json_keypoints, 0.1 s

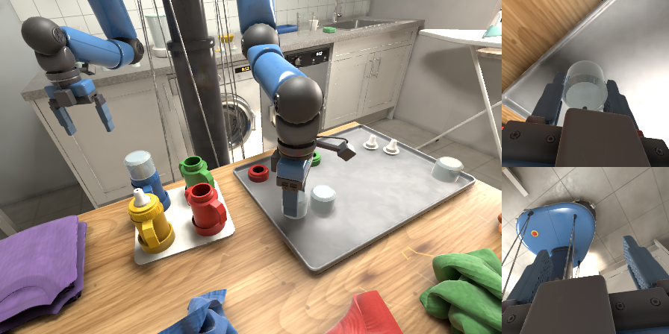R 289 -250 146, 0 0 -100, 0 -100 0, 94. L 544 260 46, 0 0 -100, -90 45 0, 52. Base. Camera 928 167 423, -81 1 -58, 7 100 -7
{"right": {"points": [289.4, -250.0, 265.6, 289.3, -193.1, 145.5, 289.3, -307.1, 145.6]}, "left": {"points": [544.0, 259.4, 166.5, 512.4, 275.9, 46.4, 576.4, 244.0, 46.5]}, "base": [0.0, 0.0, 0.000]}

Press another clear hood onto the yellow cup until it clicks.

{"right": {"points": [289.2, -250.2, 265.8, 289.2, -193.2, 145.8, 289.2, -307.2, 145.8]}, "left": {"points": [546.2, 242.3, 201.7, 515.3, 255.5, 81.7, 577.5, 228.5, 81.8]}, "base": [0.0, 0.1, 0.000]}
